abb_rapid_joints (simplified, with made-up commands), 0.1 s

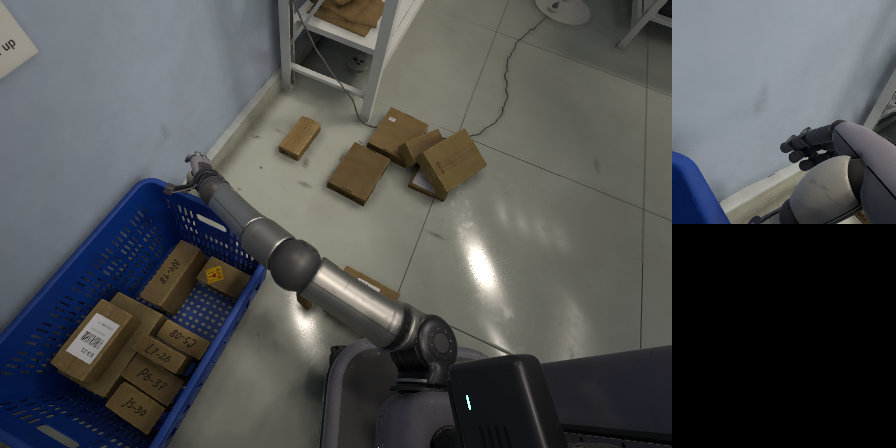R joints 113 17 -37 53 -2 -9 78, 652 -547 306, 58 -8 -81, 12 -97 19, 75, tips 13 -5 105, 18 83 106, 3 83 106, -11 83 103. Torso joints 70. Base. Camera 288 -52 1104, -4 -45 -89, -99 -9 10
MoveAbsJ [112.8,16.9,-37.4,52.9,-2.3,-9.1,77.6], v10, fine, tool0;
g_MoveTo 75.1;
Set_thumb [12.7,-4.7,104.8];
Set_index [17.5,82.9,105.6];
Set_middle [3.1,83.0,105.6];
Set_ring [-10.8,83.4,102.5];
Set_torso [69.9];
Set_base [0.0,0.0,0.0];

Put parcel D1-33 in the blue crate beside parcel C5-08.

MoveAbsJ [115.1,25.7,-33.2,62.7,-8.1,12.5,71.9], v400, fine, tool0;
Set_thumb [12.8,-4.7,104.8];
Set_index [17.5,82.8,105.6];
Set_middle [3.1,83.2,105.6];
Set_ring [-10.8,83.6,102.5];
Set_base [-0.1,0.1,0.0];
